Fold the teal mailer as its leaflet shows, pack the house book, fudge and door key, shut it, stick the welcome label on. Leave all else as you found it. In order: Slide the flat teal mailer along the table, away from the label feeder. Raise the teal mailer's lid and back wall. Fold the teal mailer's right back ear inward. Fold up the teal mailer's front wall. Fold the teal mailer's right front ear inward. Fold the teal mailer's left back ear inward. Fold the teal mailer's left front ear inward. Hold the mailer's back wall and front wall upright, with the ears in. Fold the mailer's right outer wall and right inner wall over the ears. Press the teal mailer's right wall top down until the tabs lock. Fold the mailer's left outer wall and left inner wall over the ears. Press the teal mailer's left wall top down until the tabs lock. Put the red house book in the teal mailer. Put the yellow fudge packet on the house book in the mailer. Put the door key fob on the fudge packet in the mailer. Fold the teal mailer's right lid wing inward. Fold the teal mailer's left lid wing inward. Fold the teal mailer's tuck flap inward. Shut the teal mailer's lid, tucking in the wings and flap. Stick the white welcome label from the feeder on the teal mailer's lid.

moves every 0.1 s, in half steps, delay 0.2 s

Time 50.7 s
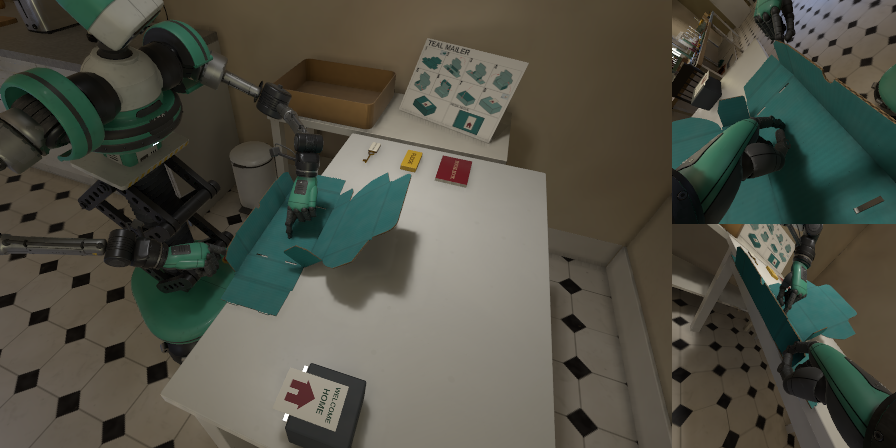C543 R422679393527596505588474540000t533578594i527606622m505541564r491538558l478538555e309613369 L477677441514599509532487594000t533422594i531388620m505460564r490462559l478463554e450630535

R553488493507482504500i501503499
R556484502506480502500i500503499 Li499514505
R555482515503478503500i500504498 Li498515505
R550482524502478501500i500504498 Li498514504
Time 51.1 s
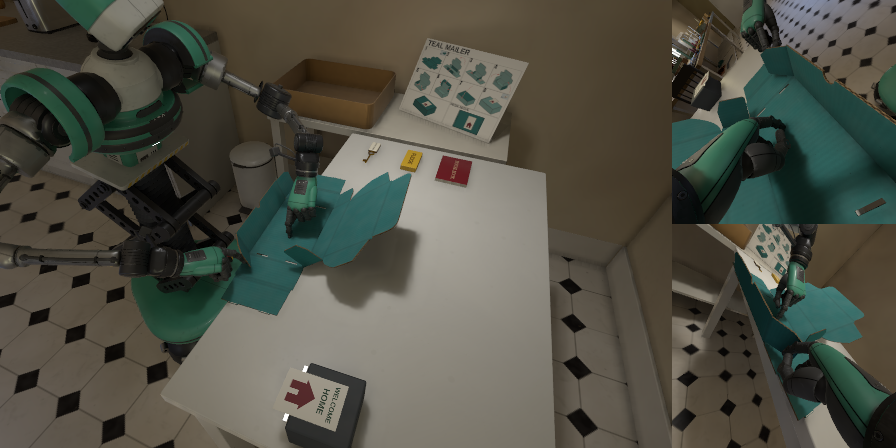C543 R432677391523597512583474549000t533578594i529607623m505541564r491538558l478538555e319620368 L477677441514599509532487594000t533422594i531390621m505460564r490462559l478463554e450630535

R545486533500476500500i500504498 Li498514504
R540492536500476500500i500504499
R535500542500474500500
R527504546500474500500 Li498513504
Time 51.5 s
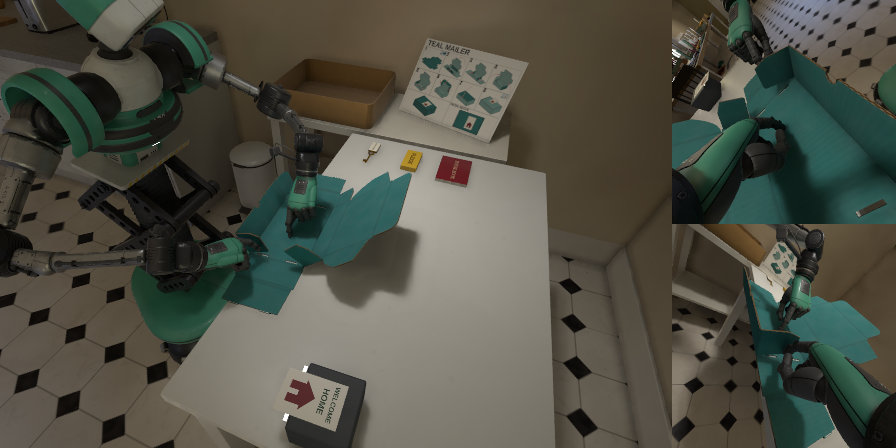C543 R441674397520597517574474562000t533578594i529609621m505541564r491538558l478538555e331631370 L477677441514599509533487594000t533422594i530391622m505460564r490462559l478463554e450630535

R517508545500472500500
R509512542500472500500
R500516537500474500500
R496518530500476500500 Li498513503
